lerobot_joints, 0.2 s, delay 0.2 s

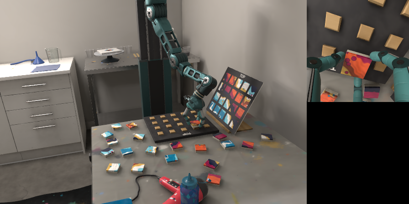R joints -23 31 50 -33 -103 -58, 489 112 54, -1 0 -100, 17 99 0, 58, tips 0 -37 152, 32 18 152, -33 19 152. Torso joints 741. Base. Camera 1723 -319 705, -92 15 -37, 18 98 -6
{"j1.pos": -23.3, "j2.pos": 31.2, "j3.pos": 49.6, "j4.pos": -33.5, "j5.pos": -103.0, "j6.pos": -58.3, "grip.pos": 39, "thumb_x.pos": 0.0, "thumb_y.pos": -36.8, "thumb_z.pos": 152.2, "index_x.pos": 32.0, "index_y.pos": 18.5, "index_z.pos": 152.2, "middle_x.pos": -33.0, "middle_y.pos": 19.1, "middle_z.pos": 151.9, "t1.pos": 740.6, "forward.pos": 0.0, "left.pos": 0.0, "turn_left.pos": 0.0}

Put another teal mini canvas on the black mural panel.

{"j1.pos": -23.3, "j2.pos": 33.3, "j3.pos": 41.2, "j4.pos": -32.9, "j5.pos": -97.7, "j6.pos": -54.8, "grip.pos": 29, "thumb_x.pos": 0.0, "thumb_y.pos": -32.1, "thumb_z.pos": 151.2, "index_x.pos": 22.8, "index_y.pos": 14.4, "index_z.pos": 150.2, "middle_x.pos": -23.1, "middle_y.pos": 17.1, "middle_z.pos": 149.9, "t1.pos": 740.6, "forward.pos": 0.0, "left.pos": 0.0, "turn_left.pos": 0.0}
